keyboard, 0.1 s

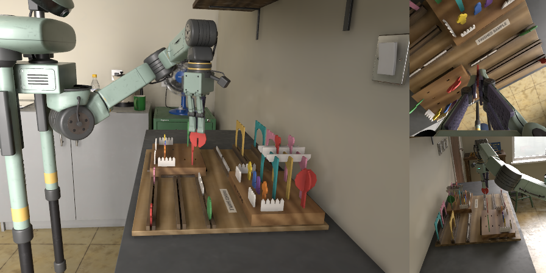R -11 202 900, 0 100 0, -43 0 -90, 3. Base. Camera 386, 1 25 97, 100 -3 0

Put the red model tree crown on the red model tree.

> a2 r6 w13 q6 x3
